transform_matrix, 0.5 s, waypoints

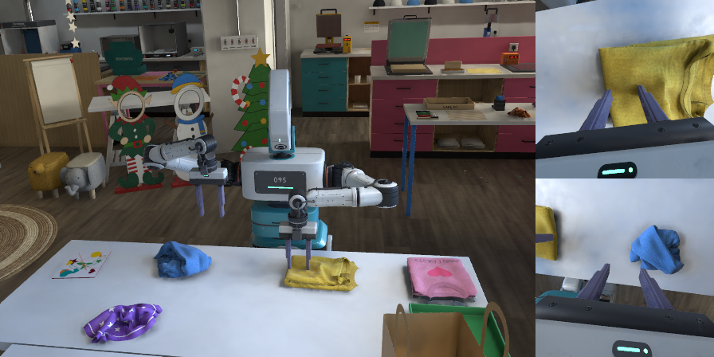R 350 -223 980, 0 0 -100, 0 -100 0, 64. L 374 93 792, 1 0 -100, 0 100 0, 56. Base. Camera 1930 280 1725, -92 -17 -35, -17 99 -4
right matrix: 1.000 -0.004 0.002 0.350 -0.004 -1.000 0.005 -0.223 0.002 -0.005 -1.000 0.980; gripper: 0.064
left matrix: -1.000 0.001 0.006 0.374 0.001 1.000 -0.001 0.093 -0.006 -0.001 -1.000 0.792; gripper: 0.056
base: 0.000 0.000 0.000

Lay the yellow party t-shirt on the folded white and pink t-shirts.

right matrix: 1.000 -0.004 0.003 0.350 -0.004 -1.000 0.007 -0.223 0.003 -0.007 -1.000 0.980
left matrix: -1.000 0.001 0.006 0.374 0.001 1.000 -0.002 0.090 -0.006 -0.002 -1.000 0.783
